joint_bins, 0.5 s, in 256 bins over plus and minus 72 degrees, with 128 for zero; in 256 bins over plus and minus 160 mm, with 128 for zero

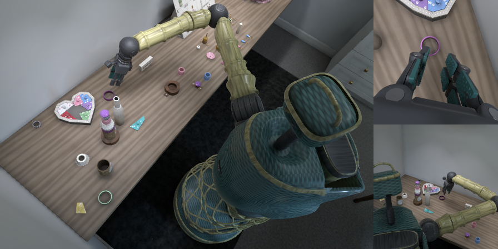R joints 143 81 36 116 89 67 -157, 664 -502 118, 34 7 -94, 18 -98 -1, 34. Torso joints 532. Base. Camera 538 294 1154, -19 -45 -87, -98 8 17

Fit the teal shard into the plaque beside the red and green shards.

133 134 128 152 120 139 154 77 128 128 128 128
